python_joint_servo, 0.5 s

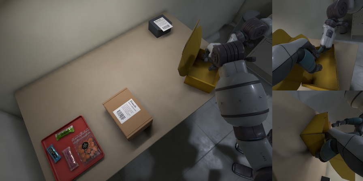R joints 45 55 -34 107 68 -36 -71, 737 -274 43, 71 -6 -70, 12 99 3, 5, tips 20 47 151, 29 71 153, 5 72 153. L joints 76 14 -52 89 64 -74 -12, 717 -154 121, -8 -6 -100, -36 93 -3, 32, tips 22 -32 154, 30 -84 155, 6 -85 155. Torso joints 470. Base. Camera 846 435 776, 22 -40 -89, -91 -41 -4
right.servo_j([0.790, 0.965, -0.591, 1.869, 1.189, -0.620, -1.244])
right.gripper.move(0.005)
right.move_thumb(0.020, 0.047, 0.151)
right.move_index(0.029, 0.071, 0.153)
right.move_middle(0.005, 0.072, 0.153)
left.servo_j([1.332, 0.250, -0.915, 1.556, 1.115, -1.295, -0.210])
left.gripper.move(0.032)
left.move_thumb(0.022, -0.032, 0.154)
left.move_index(0.030, -0.084, 0.155)
left.move_middle(0.006, -0.085, 0.155)
torso.move(0.470)
base.move(0.000, 0.000, 0.000)

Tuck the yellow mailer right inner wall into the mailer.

right.servo_j([0.792, 0.962, -0.595, 1.858, 1.196, -0.621, -1.252])
right.gripper.move(0.001)
right.move_thumb(0.026, 0.067, 0.143)
right.move_index(0.029, 0.055, 0.148)
right.move_middle(0.006, 0.064, 0.149)
left.servo_j([1.352, 0.239, -0.917, 1.548, 1.134, -1.315, -0.236])
left.gripper.move(0.031)
left.move_thumb(0.021, -0.031, 0.154)
left.move_middle(0.006, -0.084, 0.155)
